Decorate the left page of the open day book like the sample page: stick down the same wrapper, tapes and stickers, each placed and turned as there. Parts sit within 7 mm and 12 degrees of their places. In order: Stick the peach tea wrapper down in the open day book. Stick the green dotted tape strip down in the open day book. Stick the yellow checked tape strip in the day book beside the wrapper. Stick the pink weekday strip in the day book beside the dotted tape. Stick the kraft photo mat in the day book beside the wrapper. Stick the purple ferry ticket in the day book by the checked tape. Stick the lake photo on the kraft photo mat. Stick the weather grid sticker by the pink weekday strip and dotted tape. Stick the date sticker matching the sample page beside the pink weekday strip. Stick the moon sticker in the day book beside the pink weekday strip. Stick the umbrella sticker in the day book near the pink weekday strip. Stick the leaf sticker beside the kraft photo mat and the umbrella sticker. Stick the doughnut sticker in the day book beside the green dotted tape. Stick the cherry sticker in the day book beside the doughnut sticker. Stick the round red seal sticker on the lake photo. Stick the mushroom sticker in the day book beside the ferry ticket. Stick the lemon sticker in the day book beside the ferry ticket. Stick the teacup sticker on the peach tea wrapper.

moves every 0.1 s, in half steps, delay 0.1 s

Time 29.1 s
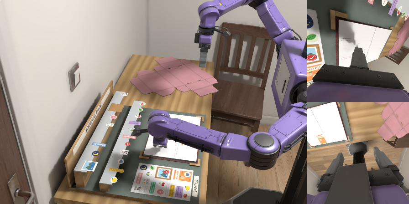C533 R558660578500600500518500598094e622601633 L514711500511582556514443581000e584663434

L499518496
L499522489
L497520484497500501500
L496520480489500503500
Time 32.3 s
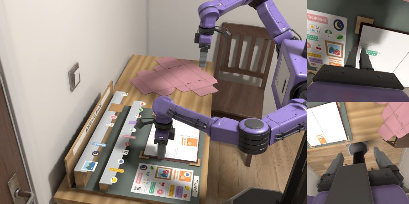C533 R558660578500600500518500598094e622601633 L512720489499600493518507598016e578655441

L502510501
hold
L500504500
L500496500
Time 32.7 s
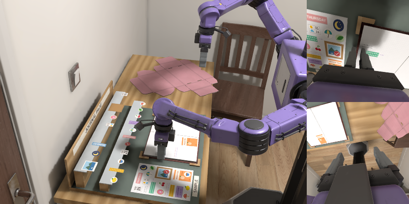C533 R558660578500600500518500598094e622601633 L512722489499600493518507598016e578656441

L501488503
L503488518
L507494531
L506504529
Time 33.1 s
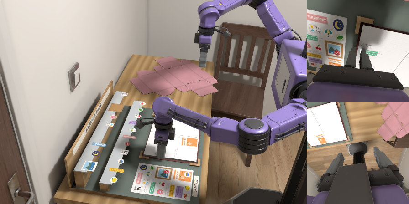C533 R558660578500600500518500598094e622601633 L513720491499600493518507598016e578655441

L503508516
L501510504
L500510500
hold
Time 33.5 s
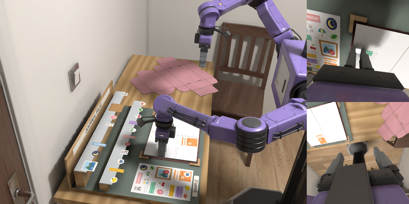C533 R558660578500600500518500598094e622601633 L513721494499600493518508598016e577656443

hold
L500496500
L501488503
L503488516
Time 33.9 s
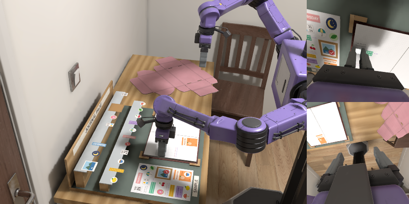C533 R558660578500600500518500598094e622601633 L513721494499600493518507598016e577656443

L506494529
L506504527
L502508515
L501510504
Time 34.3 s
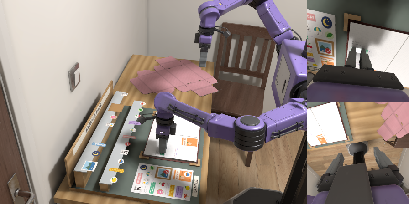C533 R558660578500600500518500598094e622601633 L514721498499600492518508598016e576655445

L500510500
hold
hold
L501494498
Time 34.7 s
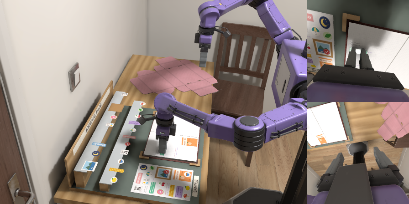C533 R558660578500600500518500598094e622601633 L514722498499600493518507598016e576656445

L501484498
L501484498
hold
hold
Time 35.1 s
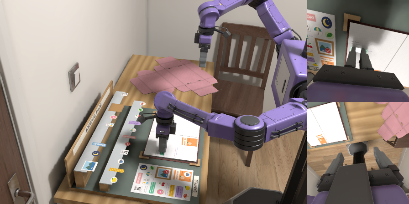C533 R558660578500600500518500598094e622601633 L514720498499600493518507598016e576655445

hold
hold
L495484490509488499510e505504489
L489470480520476498500e513508477
L480464462532460497500
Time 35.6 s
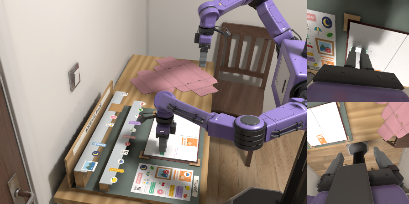C533 R558660578500600500518500598094e622601633 L514719498499600494517506598026e576655445

L477470453540452500500
L472478447543444503500
L471480447544444507500
L468484448545444510500
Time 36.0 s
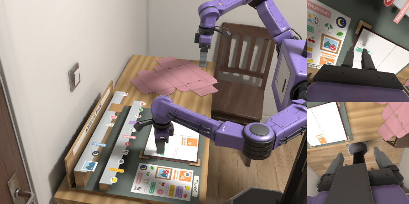C533 R558660578500600500518500598094e622601633 L510713490498599515489484598026e582657436

L469486446544444514500
L466488448542444519500
L466490448539444523500
L464492449538444526500
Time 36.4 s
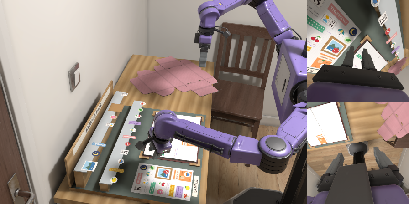C533 R558660578500600500518500598094e622601633 L504711481481591538460458581026e591661426

L463494451535444528500
L460496452534444534500
L458498453531444535500
L454502452526444537500
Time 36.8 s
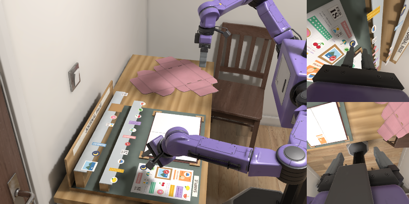C533 R558660578500600500518500598094e622601633 L497710472452575545445434552026e602662418

L455504457522444538500
L458506468518450537500
L462506480515460534500e501528503
L466508487509466530500e498542508
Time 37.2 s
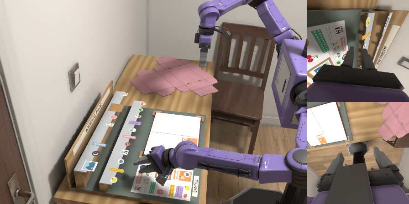C533 R558660578500600500518500598094e622601633 L489710464423555532449417522026e608662415

L461512490507472525500e491556516
L454514492506476521500
L449516497505484512500
L449516503
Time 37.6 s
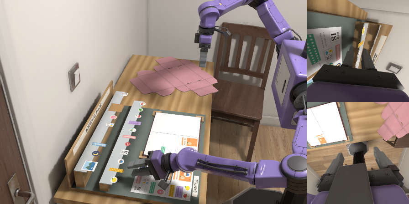C533 R558660578500600500518500598094e622601633 L482712462411540520461409510026e606671418

L456508507499496502500
L467500506
L480496504
hold
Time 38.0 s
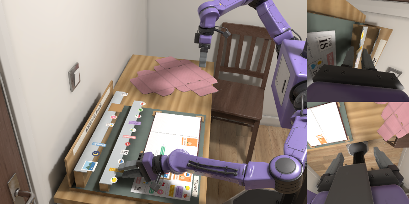C533 R558660578500600500518500598094e622601633 L474714462409538517463408508026e601676423

hold
hold
L500500500500500500474
hold
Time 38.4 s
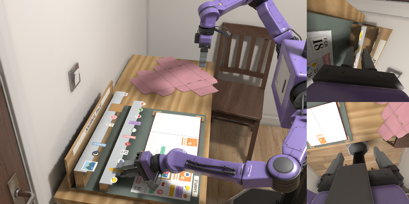C533 R558660578500600500518500598094e622601633 L473714462409538516463407507026e600676424

hold
hold
L499496502
L496488501
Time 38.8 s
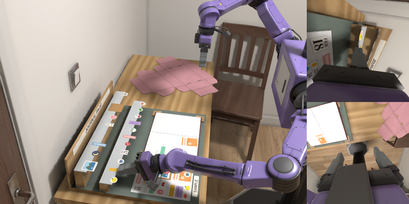C533 R558660578500600500518500598094e622601633 L473714462409538516463407508000e600676424

L493478502
L489470501
L496466507500502500500
L518460516499508497500
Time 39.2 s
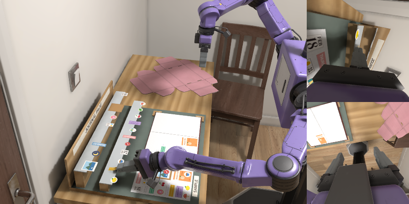C533 R558660578500600500518500598094e622601633 L472711463409538517463407508000e599674424

L544460528498518493500
L557468532497530489500
L559482533496540486500
L559492533495546484500
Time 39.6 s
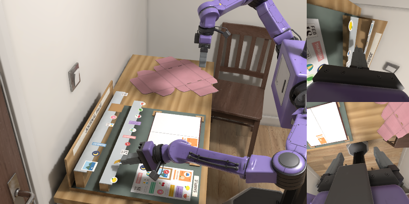C533 R558660578500600500518500598094e622601633 L477704467412541524461409512000e602668420

L561496534493550483500
L566496537491552482500
L574498544489558482500
L581498548485564481500
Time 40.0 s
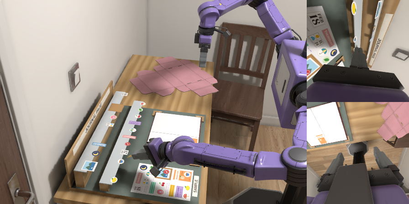C533 R558660578500600500518500598094e622601633 L488703472427551545457414528000e605661417

L586502552483570482500
L584504551482570484500
L584508551481570486500
L585510550479570487500
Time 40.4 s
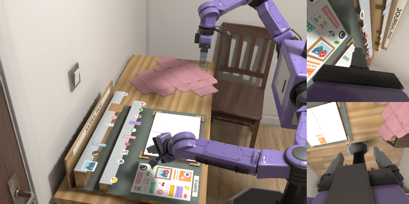C533 R558660578500600500518500598094e622601633 L503703481455563563464422552000e606660416

L586512548476570490500
L586516548475570492500
L584520547475570494500
L582524546476566497500
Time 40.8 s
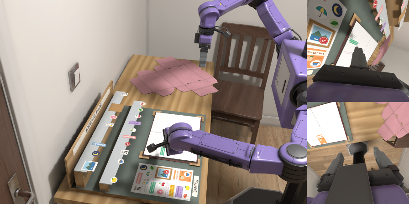C533 R558660578500600500518500598094e622601633 L518705489487574566487433573000e601660419

L566526537481552500500
L550526528487534500500
L527518515494518500500
hold
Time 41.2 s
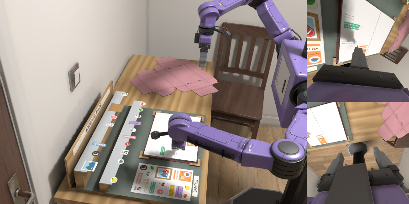C533 R558660578500600500518500598094e622601633 L530710496508582557512442581000e597659421

hold
hold
hold
L499510497
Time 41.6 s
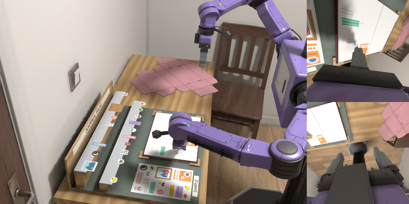C533 R558660578500600500518500598094e622601633 L532711497511582556515443581000e597660422

L499518496
L499524489
L497520482497500501500
L496520480489500503500
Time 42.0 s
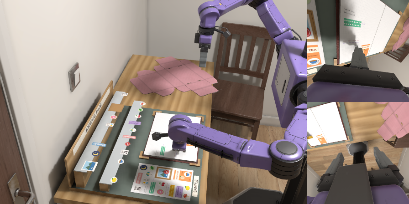C533 R558660578500600500518500598094e622601633 L531713497511582556515443581000e597660422

L497520482475500505500
L500520487456500507500
L499520491440500511500
L499518496433500513500
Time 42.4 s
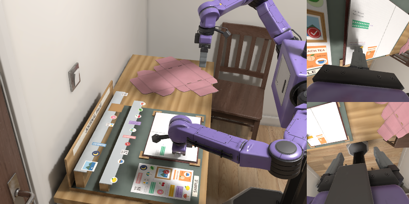C533 R558660578500600500518500598094e622601633 L531717493509589545516454587000e596659422

L499516497433500513500
L500512500438500512500
L500510500445500510500e453490548
L500506500458500508500e462494542
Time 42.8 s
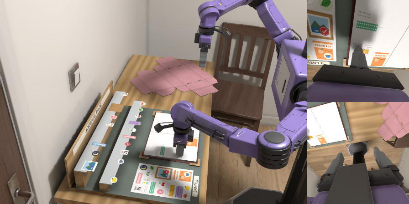C533 R558660578500600500518500598094e622601633 L531720492502600506518494598000e588656429

L500506500469500505500
L500506500482500503500
L500508500
L500508500
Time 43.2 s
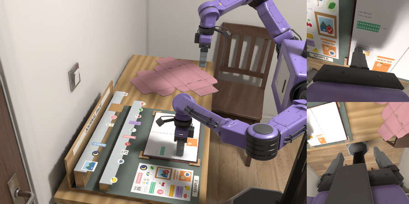C533 R558660578500600500518500598094e622601633 L531721492498599484518516597000e583655435

L500508500502500501510
L500508500503500499508
hold
L502506501
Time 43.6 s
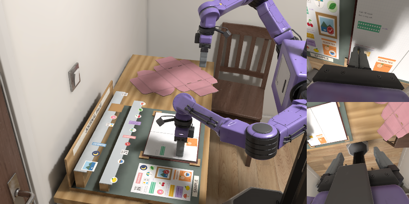C533 R558660578500600500518500598094e622601633 L531721492497599483518517597006e582655435

hold
L502498501500500500500
L502490501
L501484498504500499500
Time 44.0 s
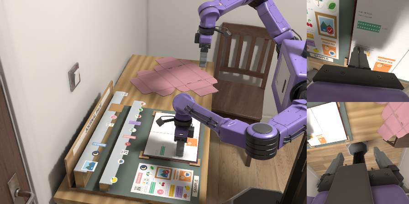C533 R558660578500600500518500598094e622601633 L531721492497599483518517597006e582655435

L499480496511500497510
L498488487514500496500
L497496476514500496500
L495508469509500499500
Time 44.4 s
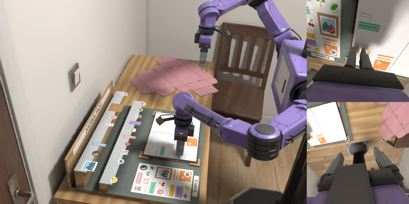C533 R558660578500600500518500598094e622601633 L531718492498599488518512598016e584654433

L493512469
L496514480502500501500
L499512491
L501510498
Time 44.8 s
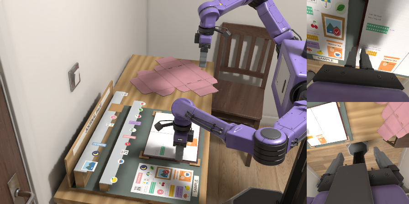C533 R558660578500600500518500598094e622601633 L530720486499600492518508598016e587655430

L500510500
hold
hold
L500496500
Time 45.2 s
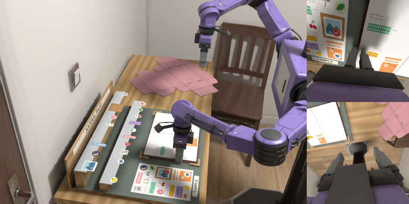C533 R558660578500600500518500598094e622601633 L530722486499600493518508598016e587655430

L501488503
L503488518
L505494531
L506504529
